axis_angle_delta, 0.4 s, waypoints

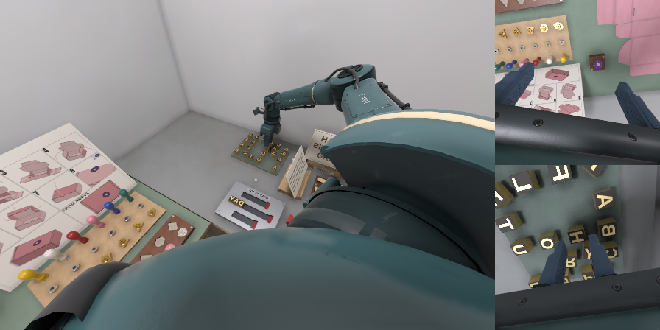R 477 -523 63, 1 0 -100, 32 -95 1, 30. L 433 392 400, 0 0 -100, 0 100 0, 110. Base. Head -41 49. Camera 88 -51 594, 49 -43 -76, -66 -75 0

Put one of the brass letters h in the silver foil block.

right position: -0.1 0.1 -3.1; rotation: -0.40 0.92 -0.02 0.1
left position: 0.0 0.0 0.0
base: 0.0 0.0 0.0
